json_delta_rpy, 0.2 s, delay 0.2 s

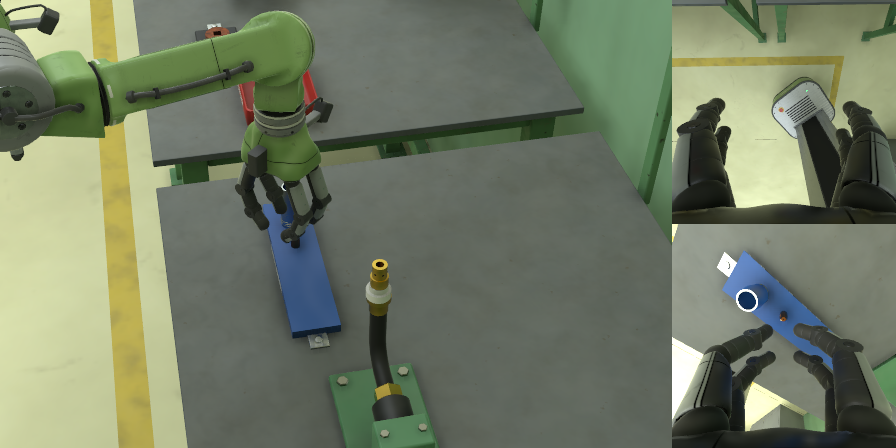R 558 -376 74, 0 0 -100, 8 -100 0, 22, tips 18 -19 147, 18 19 146, -18 19 147, -18 -19 147. L 381 -74 186, 1 -2 -100, -64 -77 1, 126, tips 18 74 147, 18 -74 147, -18 -74 147, -18 74 147. Base. Camera -165 -1101 979, 56 49 -67, 66 -75 0

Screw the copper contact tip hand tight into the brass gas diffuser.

{"right": {"position": {"x": 0.3, "y": -0.6, "z": -0.1}, "rotation": {"roll": -0.4, "pitch": -0.1, "yaw": 0.3}, "grip": 0.18}}
